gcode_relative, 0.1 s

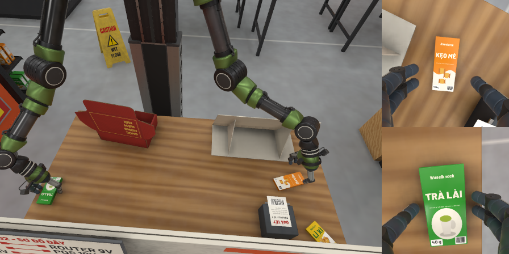R 576 -367 18, 14 -1 -99, 3 -100 2, 76, tips 0 -47 146, 12 46 146, -12 46 147. L 417 693 114, -6 12 -99, 93 36 -2, 75, tips 0 46 146, 12 -46 147, -12 -46 147. Base. Camera 876 258 955, -60 -4 -80, -10 99 2

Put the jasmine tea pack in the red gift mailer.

T1 G91 G1 X0.0 Y0.0 Z0.0 A0.0 B0.0 C0.0 S76.8
T2 G91 G1 X-0.1 Y0.2 Z-16.1 A0.0 B0.0 C0.0 S72.5
T2 M100 (thumb) 0.0 6.5 0.0
T2 M100 (index) 0.0 -3.5 0.0
T2 M100 (middle) 0.0 -5.0 -1.0
